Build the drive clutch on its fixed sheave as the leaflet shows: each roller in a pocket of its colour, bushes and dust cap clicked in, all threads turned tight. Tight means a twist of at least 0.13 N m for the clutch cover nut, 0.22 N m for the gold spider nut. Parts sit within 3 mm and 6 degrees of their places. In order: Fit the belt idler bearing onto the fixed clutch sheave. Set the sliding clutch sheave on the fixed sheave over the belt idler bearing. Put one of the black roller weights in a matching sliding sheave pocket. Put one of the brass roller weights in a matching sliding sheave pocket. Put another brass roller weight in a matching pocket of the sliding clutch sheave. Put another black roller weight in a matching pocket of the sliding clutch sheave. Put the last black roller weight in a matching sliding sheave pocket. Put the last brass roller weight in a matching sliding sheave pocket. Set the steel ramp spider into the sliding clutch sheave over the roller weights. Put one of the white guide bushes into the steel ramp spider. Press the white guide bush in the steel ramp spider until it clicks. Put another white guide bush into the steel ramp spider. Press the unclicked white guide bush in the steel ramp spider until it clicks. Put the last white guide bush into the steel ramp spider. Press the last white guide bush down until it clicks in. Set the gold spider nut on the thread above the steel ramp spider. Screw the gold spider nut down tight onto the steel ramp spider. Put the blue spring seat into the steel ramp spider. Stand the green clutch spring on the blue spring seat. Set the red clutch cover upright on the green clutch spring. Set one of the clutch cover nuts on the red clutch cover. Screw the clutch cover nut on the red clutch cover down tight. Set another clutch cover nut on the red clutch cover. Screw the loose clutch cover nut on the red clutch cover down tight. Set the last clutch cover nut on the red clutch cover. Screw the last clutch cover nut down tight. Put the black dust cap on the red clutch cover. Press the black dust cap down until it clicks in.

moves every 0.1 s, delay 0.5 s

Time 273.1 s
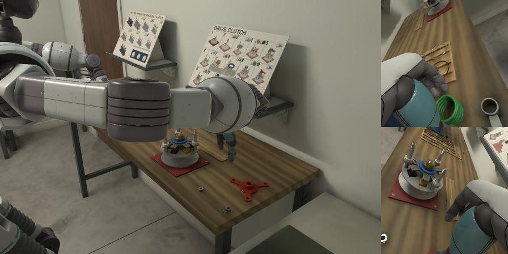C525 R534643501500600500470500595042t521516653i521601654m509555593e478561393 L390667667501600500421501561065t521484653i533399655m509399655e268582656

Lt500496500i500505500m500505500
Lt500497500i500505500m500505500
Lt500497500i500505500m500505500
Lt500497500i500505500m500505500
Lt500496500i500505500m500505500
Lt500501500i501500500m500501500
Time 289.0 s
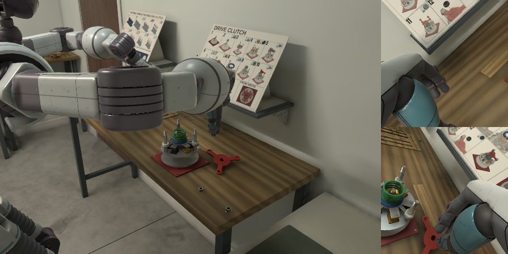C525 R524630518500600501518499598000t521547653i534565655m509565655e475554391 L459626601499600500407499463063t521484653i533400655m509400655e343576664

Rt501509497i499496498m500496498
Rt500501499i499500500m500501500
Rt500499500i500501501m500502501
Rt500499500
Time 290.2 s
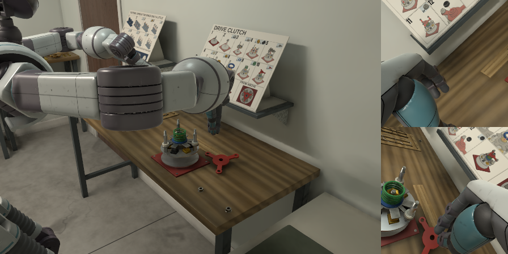C525 R524630518500600501517499598000t521548653i534567655m508563653e475554391 L459626602499600500407499463063t521484653i533400655m509400655e343577664

Rm501502496
Rt500493498i499505498m501502496
hold
hold
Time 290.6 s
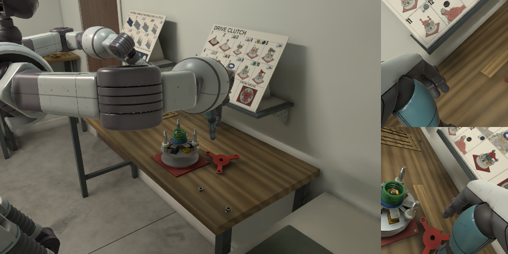C525 R524630518500600501517499598067t521499655i524622656m507552599e475554391 L459626602499600500407499463063t521484653i533400655m509400655e343577664

R503508503502504500500t500506501i500499500
R506517507503509501500t500510502i499496501
R508527511505514502500t500512501i499494500
R511531514506518501500t500511500i500493499
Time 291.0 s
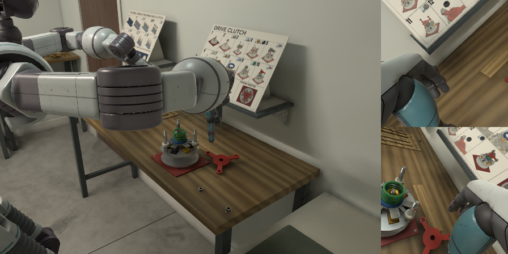C525 R524630518500600501517499598084t521487652i522628653m508554594e475554391 L459626602499600500407499463063t521484653i533400655m509400655e343577664

R512535515507519501500t500510500i500493499
R511534515507519501500t500505500
R510534514507518501500t500505500i500499499e512507516
R509531514507517501500t500504500i500497500e511517511
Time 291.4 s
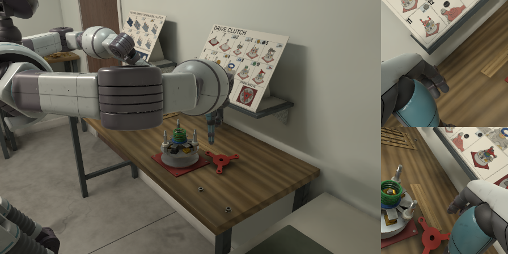C525 R526636521499600505528495596071t522496654i521619656m509555593e476553393 L459626601499600500407499463063t521484653i533400655m509400655e343576664

R508526511506515501500t500501500i500498500
R507519508504512500500t500510500i500489500m500500498
R505510504t500501500i500499500m500499500
R502504502501502499500t500506500i500494500m500500499
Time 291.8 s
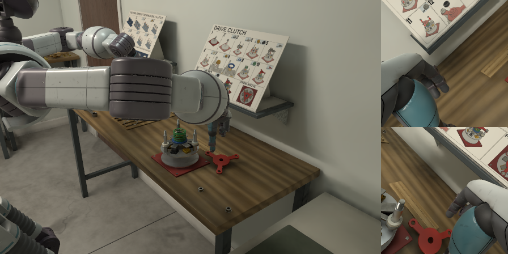C525 R530648527499599513550489586059t522504653i521612655m509555593e481553400 L459626602499600500407499463063t521484653i533400655m509400655e343576664

Rt500496500i500503500m500500501
hold
hold
hold
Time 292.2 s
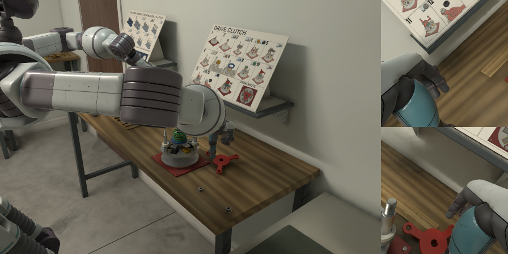C525 R533658531500598519565485574049t522510654i522606655m509555592e484560402 L459626602499600500407499463063t521484653i533400655m509400655e343577664

R500509501
R500518502
R501524502500501500500
R501522503
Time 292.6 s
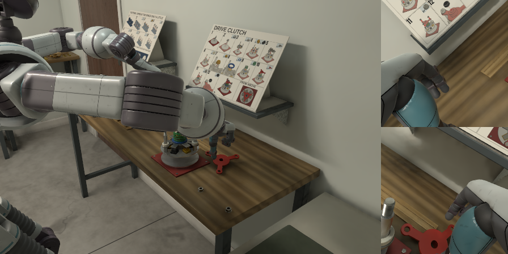C525 R533658531501598520566484574052t522509654i521607655m509554593e484561402 L459626602499600500407499463063t521484653i533400655m509400655e343577664

R501519503
R500514502
R500507501
hold
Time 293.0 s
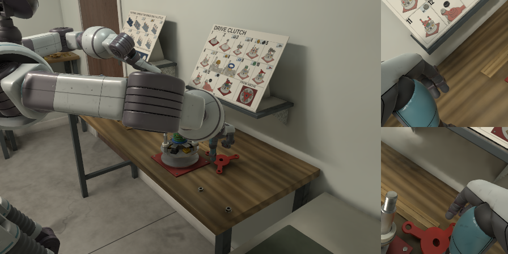C525 R533663532501598519566485574053t522508654i521608655m509554593e485563404 L459626602499600500407499463063t521484653i533400655m509400655e343577664

hold
Rt500501500i500499500
Rt500504500i500496500
hold
